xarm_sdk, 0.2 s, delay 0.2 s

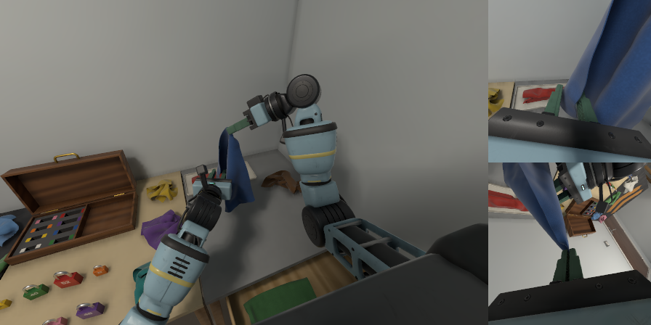R 546 -132 1221, 43 72 -54, -74 63 24, 3. L 584 -86 1039, 92 -35 -20, -36 -93 -1, 27. Base. Head -17 37. Camera 91 -26 1457, 76 -24 -60, -30 -96 0
right.set_servo_cartesian([546.4, -132.1, 1221.0, 156.1, 53.7, -149.7])
right.set_gripper_position(20)
left.set_servo_cartesian([583.7, -85.8, 1039.2, -176.6, -78.3, -24.4])
left.set_gripper_position(209)
base.move(0.0, 0.0, 0.0)
head.move(-17.2, 37.2)

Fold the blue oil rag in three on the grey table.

right.set_servo_cartesian([546.4, -132.1, 1221.0, 156.1, 53.7, -149.8])
right.set_gripper_position(25)
left.set_servo_cartesian([583.7, -85.8, 1039.2, -176.6, -78.3, -24.3])
